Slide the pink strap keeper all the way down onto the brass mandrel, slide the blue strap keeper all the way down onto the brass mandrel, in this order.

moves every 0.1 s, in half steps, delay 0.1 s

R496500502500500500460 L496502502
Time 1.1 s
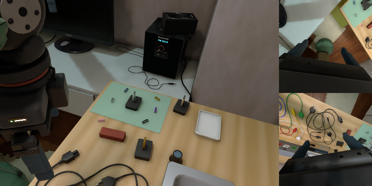C542 R467573298500600500477500597110e394538194 L434560419500600500523500403110e360525521

R498502509500504500460
R500508518499512502460
R500514531499522504460
R501518543499528507465
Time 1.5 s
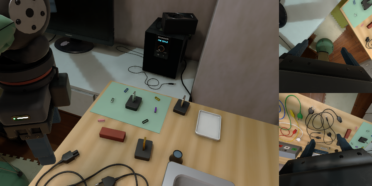C542 R467574300499600500483500599060e395537195 L434560419500600500523500403110e360525521

R502520548499532507500
R502520551501534508500e546476551
R502522554501536508500e546476551
R502522554501538508500e548480552
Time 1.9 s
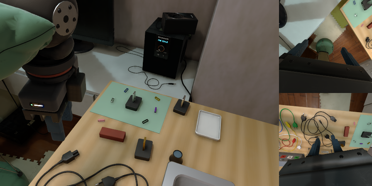C542 R468578310492600500508500600036e401533202 L435560420500600500523500403110e360526521

R502522551502536507500e546486551
R501522552504536508500e545488553
R501522555504536508500e545490553 L497500500
R503522557504538508500e545492553
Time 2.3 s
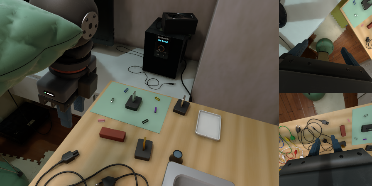C542 R469584323486599505538500593036e409529211 L434560419500600500523500403110e360525521

R504522555505536507500e543496548
R504522555505536507500e541498547
R505524553506536508500e540500546
R504526552506538508500e538502545
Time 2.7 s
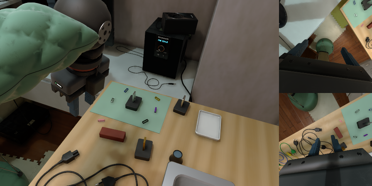C542 R471589335483598513561501579036e414527218 L435560420500600500523500403110e360525521

R504528552506536505500e537504543
R505530551507536504500e534506541
R505532548507536504500
R503534544507534504500
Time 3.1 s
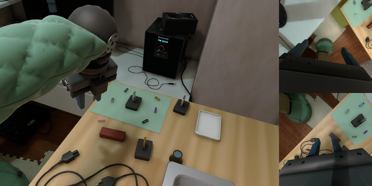C542 R473595345483596522580500560036e418527223 L434560420500600500523500403110e360525521

R502538541509534505500
R503540537509534505500
R504542532507534504500e527510530
R504546529509534502500
